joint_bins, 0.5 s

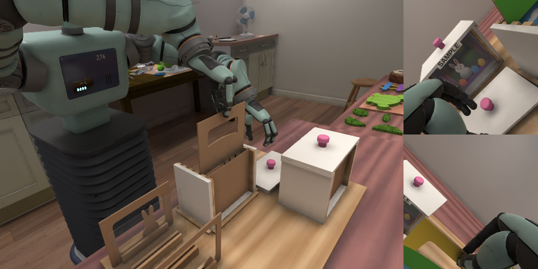R joints 121 37 -99 82 -128 83 -117, 624 -28 1032, 6 -1 -100, 98 -20 6, 0, tips 13 33 105, 14 44 106, 5 37 59. L joints 67 52 -53 96 70 -82 74, 611 171 877, 0 0 -100, -99 12 0, 38, tips 13 -14 104, 18 -64 105, 4 -65 105. Torso joints 202. Base. Camera 877 -419 1207, -56 70 -43, 80 60 -7

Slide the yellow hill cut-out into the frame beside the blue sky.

107 123 125 141 99 122 157 0 128 128 128 128 128 128 128 128 128 128 128 128 127 128 129 128 120 128 128 128 128 128 128 128 128 128 129 128 128 128
